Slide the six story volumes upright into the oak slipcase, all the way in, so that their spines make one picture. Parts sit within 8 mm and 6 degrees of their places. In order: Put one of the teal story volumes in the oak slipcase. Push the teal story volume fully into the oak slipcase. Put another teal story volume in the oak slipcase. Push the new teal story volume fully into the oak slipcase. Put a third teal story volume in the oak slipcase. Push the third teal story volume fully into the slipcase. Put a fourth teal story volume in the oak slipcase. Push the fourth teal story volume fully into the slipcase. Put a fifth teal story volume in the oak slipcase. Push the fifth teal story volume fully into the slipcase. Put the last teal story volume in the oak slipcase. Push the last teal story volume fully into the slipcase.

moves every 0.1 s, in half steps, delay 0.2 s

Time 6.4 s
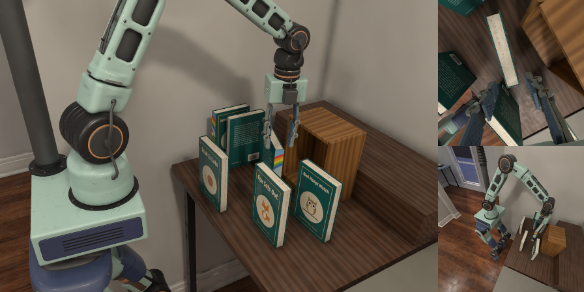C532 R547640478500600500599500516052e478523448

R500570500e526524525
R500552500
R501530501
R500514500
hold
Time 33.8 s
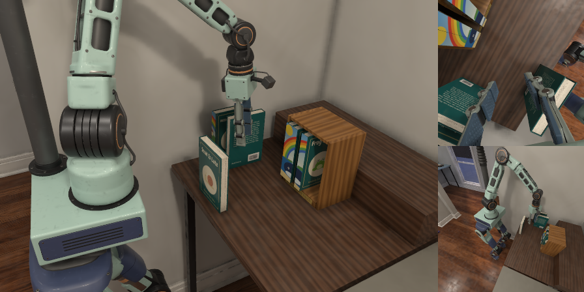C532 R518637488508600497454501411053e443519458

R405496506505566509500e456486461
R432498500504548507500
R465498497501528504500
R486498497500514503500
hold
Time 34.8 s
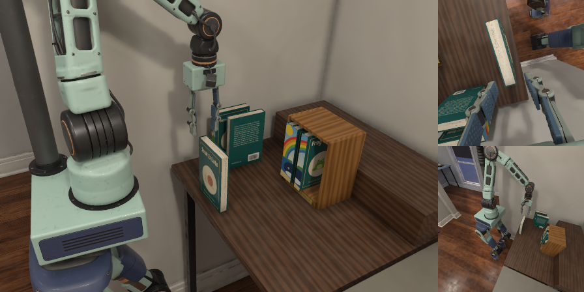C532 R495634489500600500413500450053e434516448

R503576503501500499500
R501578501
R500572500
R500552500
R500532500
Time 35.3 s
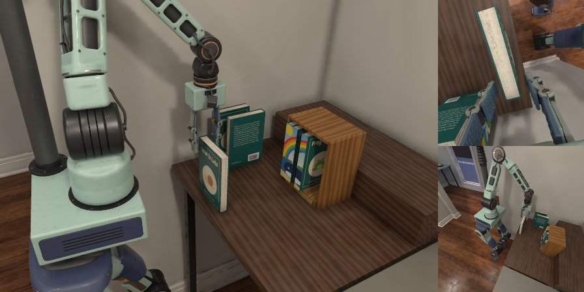C532 R496653490500600500413500450053e438523465

R500514497
R499504499
hold
hold
R500500500500500500460
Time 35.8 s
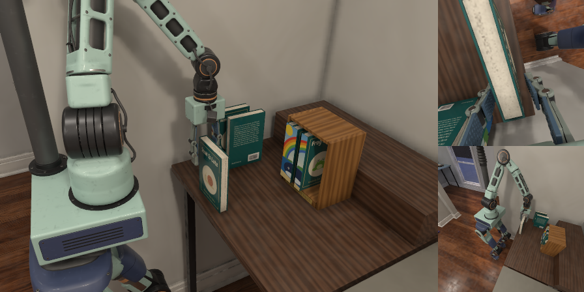C532 R496659489500600500413500450053e440524468

R500500500500500500460
R500500500500500500460
R500500500500500500461
hold
hold
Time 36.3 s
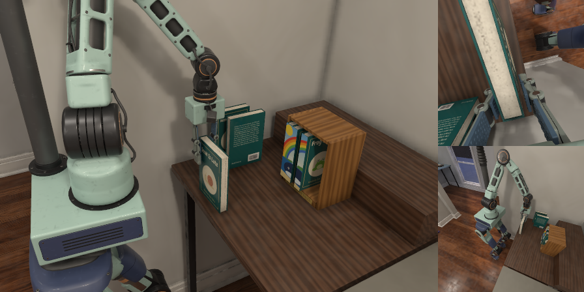C532 R496659490500600500413500450026e439524468

R500498500
R500486500
R506474497500496500500
R523472487500480500500
R539474475500462500500
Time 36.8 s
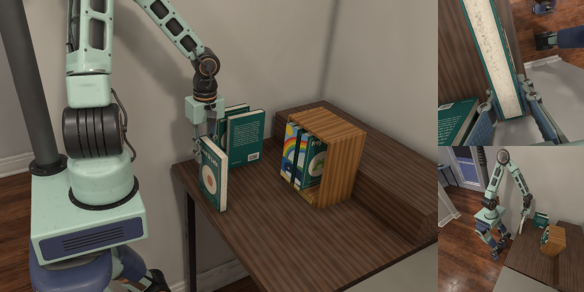C532 R496658490500600501413500450025e439524467

R553484466499452499500
R560492462499444499500
R571496456499432499500e554506500
R584496450499422499500e561506496
R590496445497416497500e567506490
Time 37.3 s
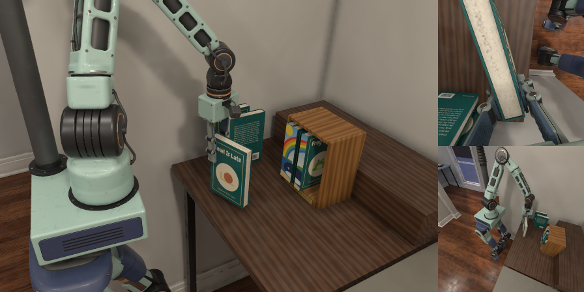C532 R508653481500600501442501419025e451521461

R590496445497416497500e567508487
R583496451499420499500e561510487
R575496458500426497500e556510487
R561496469500438497500e543508488
R549498477499448496500e533508489
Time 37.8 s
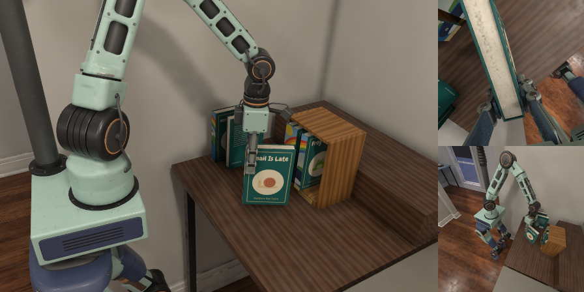C532 R532652467498600500514500401025e469523458

R533498486499464496500e520506492
R519498491500478497500e512502495
Re504500496
hold
hold
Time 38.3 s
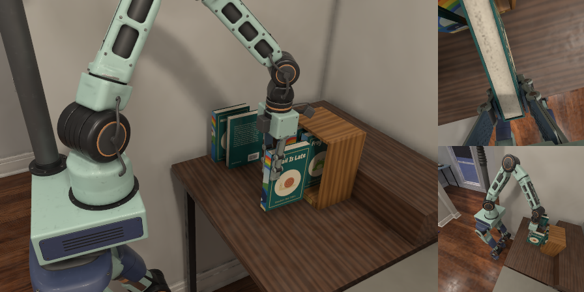C532 R541652463500600500547500412025e475525456

R500498500501500499500
hold
R504498502
R511498506
R519498512499500499500
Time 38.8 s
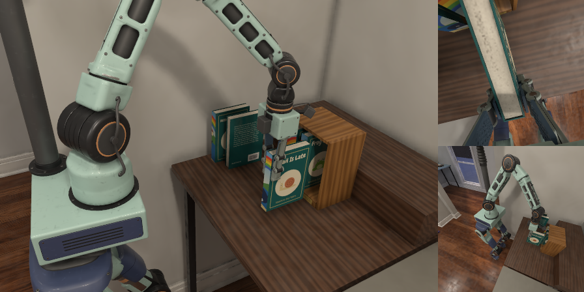C532 R541653463500600500548500412025e475525456

R528496515
R532498517
R532498517503500497500
R536498521
R544496527
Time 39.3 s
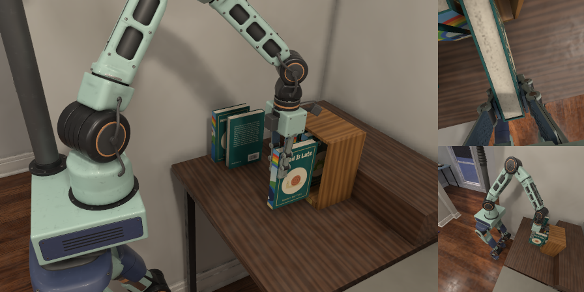C532 R547653466500600499548499412025e478528459

R545498535
R536498543
R526498546503498497500
R521498546
R517498539e508520520
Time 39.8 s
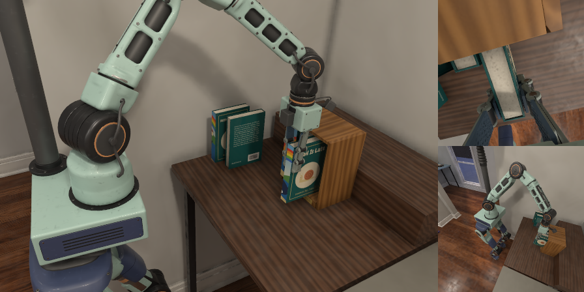C532 R558653474500600500548500412025e485534463

R513500529
R508500517
hold
hold
R497498506
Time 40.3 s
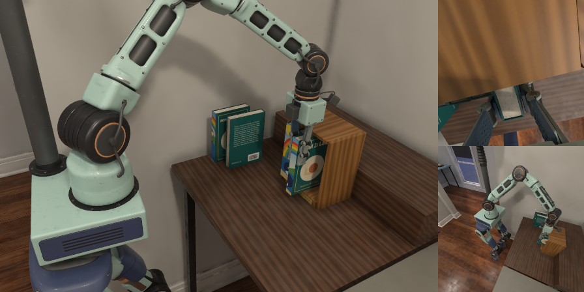C532 R562653482500600501549500413025e487539468

hold
R497500506499500501513
hold
hold
hold
R493506493504500496500
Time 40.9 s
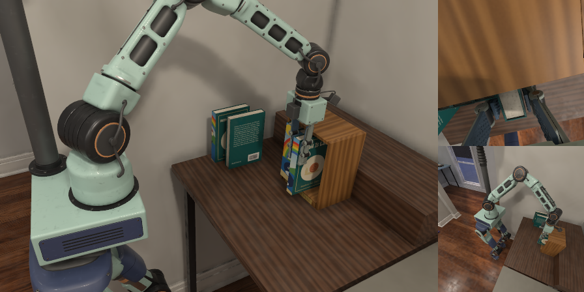C532 R562653483500600500549500413037e487539468

R481518485508500488500
R468526477509500481500
R459534473514500477500
R469532466511500479500
R496520460505500487500
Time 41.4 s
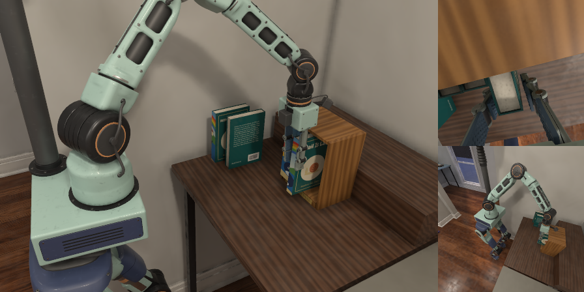C532 R558656480508600505549500413039e483534465

R521510473502500496500
R536504495
R539502513
R539502522
R534502520
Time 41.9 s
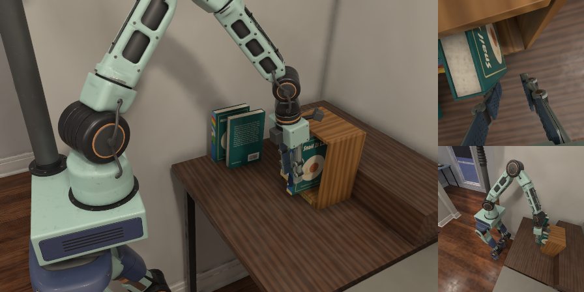C532 R558661473518598510549500413039e483531459

R525500515
R514500509
hold
hold
R496494498501500499497
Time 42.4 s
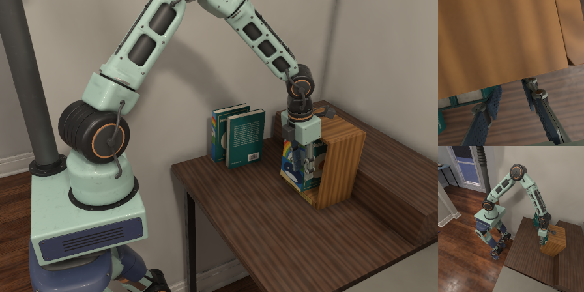C532 R566662477518598510549500413039e487535462

R489488497500498500500
R478484493499490501500
R469484493499480501500
R458484492500458503500
R449484495498438504500
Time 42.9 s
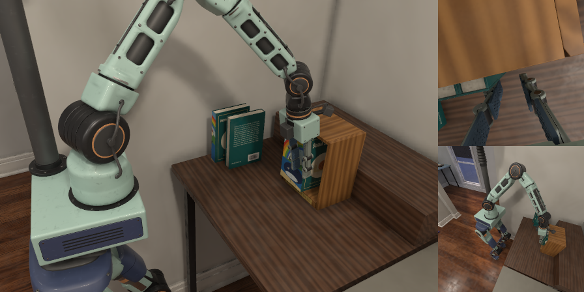C532 R563659477517598510552500414036e485533460

R448484499496428504500e487476465
R446484506496426504500e486482475
R451480520496422501500e488484481
R457476533496422501500e488488490
R462468554494420503500
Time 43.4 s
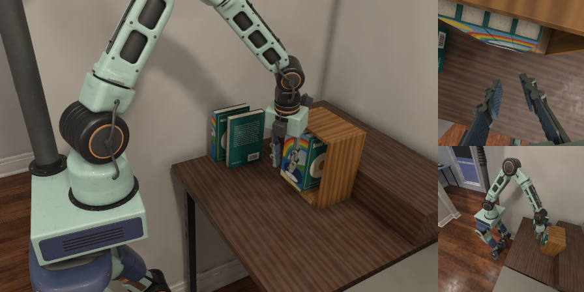C532 R550655476508599515589500454036e482526451

R467462571493420501500
R476458584494422500500
R482458593496424498500
R488464587496430498500
R491470576497436500500
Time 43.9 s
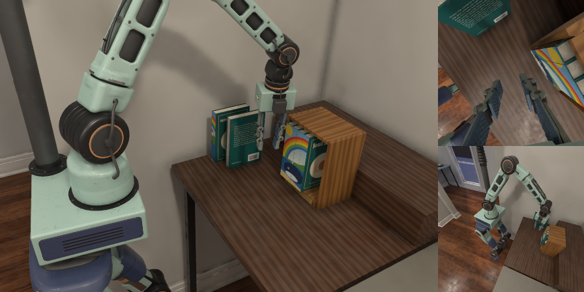C532 R541646492497599511596500527036e479525451

R493474569499436499500
R493478566499432496500
R494480568499426496500
R496484564499422496500e511524530
R500486559499416496500
